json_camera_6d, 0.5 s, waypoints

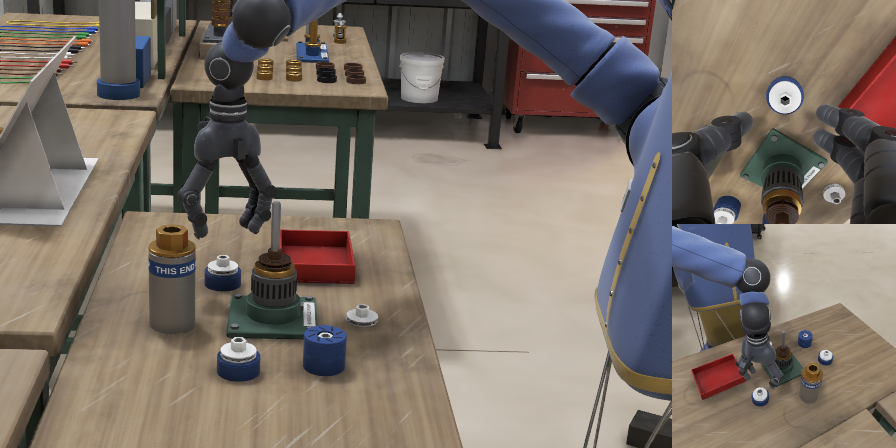R -182 -3 1855, -5 94 34, 85 -14 52, 67, tips 0 -46 176, 15 44 178, -15 45 178. Camera 750, 5 -94 -34
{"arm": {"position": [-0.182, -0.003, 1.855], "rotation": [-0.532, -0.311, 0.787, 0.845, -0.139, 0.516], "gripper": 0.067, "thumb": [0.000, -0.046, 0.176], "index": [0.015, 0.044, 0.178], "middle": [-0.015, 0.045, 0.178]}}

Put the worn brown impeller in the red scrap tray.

{"arm": {"position": [-0.132, -0.061, 1.760], "rotation": [-0.532, -0.311, 0.787, 0.845, -0.144, 0.515], "gripper": 0.027, "thumb": [0.000, -0.027, 0.177], "index": [0.015, 0.026, 0.178], "middle": [-0.015, 0.027, 0.178]}}
